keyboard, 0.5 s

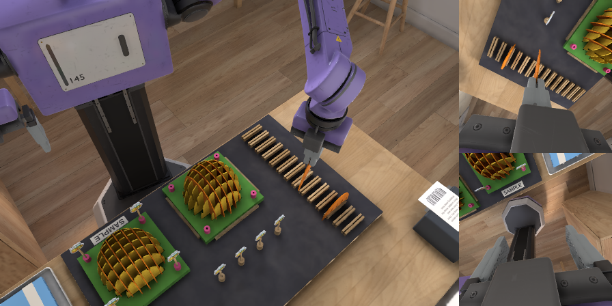R -383 545 377, 0 100 0, -90 0 -44, 94. L 160 637 428, 0 100 0, -87 0 49, 1. Base. Camera 847, -1 82 57, 100 1 0

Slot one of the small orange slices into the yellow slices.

L> a62 r21 w3 q20 x1
